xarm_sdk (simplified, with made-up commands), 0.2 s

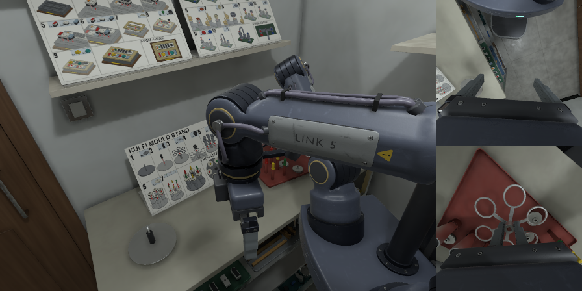R -67 -618 106, 0 0 -100, 48 88 0, 21. L 376 24 376, 0 0 -100, 0 100 0, 110. Base. Camera 424 317 727, -5 -86 -51, -99 11 -9
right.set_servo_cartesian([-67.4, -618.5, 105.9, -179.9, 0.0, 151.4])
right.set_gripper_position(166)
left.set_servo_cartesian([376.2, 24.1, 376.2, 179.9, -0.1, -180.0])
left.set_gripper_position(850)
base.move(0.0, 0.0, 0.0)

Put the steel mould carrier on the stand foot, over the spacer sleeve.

right.set_servo_cartesian([-8.1, -591.2, 125.3, -180.1, -0.1, 152.3])
right.set_gripper_position(0)
left.set_servo_cartesian([376.5, 24.2, 376.3, 180.0, -0.1, -180.0])
